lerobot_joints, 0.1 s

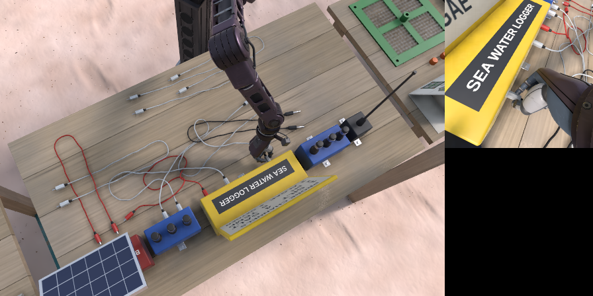R joints -42 125 -9 101 -98 37 -10, 425 -482 46, 51 15 -85, -47 -78 -42, 3, tips 10 30 103, 13 53 106, 5 38 52, -9 36 47, -19 35 43. Torso joints 635. Base. Camera 415 -901 1231, -11 30 -95, 86 50 6
{"j1.pos": -41.6, "j2.pos": 125.4, "j3.pos": -8.5, "j4.pos": 100.7, "j5.pos": -97.8, "j6.pos": 36.7, "j7.pos": -10.4, "grip.pos": 4, "thumb_x.pos": 9.9, "thumb_y.pos": 30.0, "thumb_z.pos": 103.0, "index_x.pos": 12.6, "index_y.pos": 53.5, "index_z.pos": 105.6, "middle_x.pos": 5.4, "middle_y.pos": 37.8, "middle_z.pos": 52.2, "ring_x.pos": -8.7, "ring_y.pos": 36.2, "ring_z.pos": 47.2, "little_x.pos": -18.9, "little_y.pos": 35.5, "little_z.pos": 43.1, "t1.pos": 635.3, "forward.pos": 0.0, "left.pos": 0.0, "turn_left.pos": 0.0}

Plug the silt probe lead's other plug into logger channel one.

{"j1.pos": -39.7, "j2.pos": 125.6, "j3.pos": -9.5, "j4.pos": 101.8, "j5.pos": -97.5, "j6.pos": 37.3, "j7.pos": -10.6, "grip.pos": 15, "thumb_x.pos": 9.9, "thumb_y.pos": 21.0, "thumb_z.pos": 103.0, "index_x.pos": 12.6, "index_y.pos": 59.5, "index_z.pos": 104.6, "middle_x.pos": 5.4, "middle_y.pos": 37.8, "middle_z.pos": 54.2, "ring_x.pos": -8.7, "ring_y.pos": 36.2, "ring_z.pos": 48.2, "little_x.pos": -18.7, "little_y.pos": 35.6, "little_z.pos": 43.2, "t1.pos": 635.3, "forward.pos": 0.1, "left.pos": 0.0, "turn_left.pos": 0.0}
